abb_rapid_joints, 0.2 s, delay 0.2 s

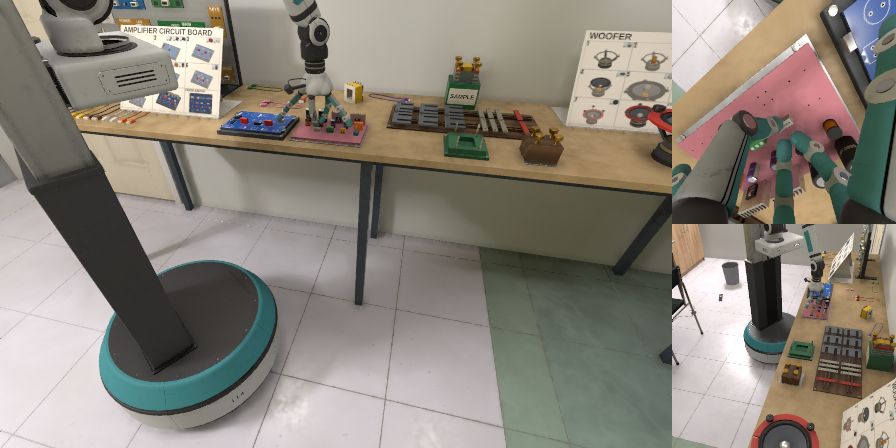R joints 9 46 105 0 29 -43, 565 -78 826, 0 0 -100, 83 56 -1, 15, tips 0 -15 147, 113 -36 129, 9 13 147, -9 12 147, -112 -37 129. Torso joints 732. Base. Camera -81 -889 1239, 52 58 -63, 74 -67 -1
MoveAbsJ [8.8,46.3,104.9,-0.3,28.9,-42.9], vmax, fine, tool0;
g_MoveTo 14.9;
Set_thumb [0.0,-15.4,146.6];
Set_index [112.6,-36.5,129.1];
Set_middle [9.3,12.7,146.6];
Set_ring [-8.8,12.4,147.0];
Set_little [-112.4,-36.6,129.0];
Set_torso [731.6];
Set_base [0.0,0.0,0.0];

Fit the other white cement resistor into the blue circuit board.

MoveAbsJ [8.7,47.6,104.6,-0.4,27.9,-42.7], vmax, fine, tool0;
g_MoveTo 15.3;
Set_index [112.1,-36.8,129.6];
Set_middle [10.0,13.4,146.7];
Set_ring [-8.6,12.4,147.0];
Set_little [-112.0,-36.3,129.4];
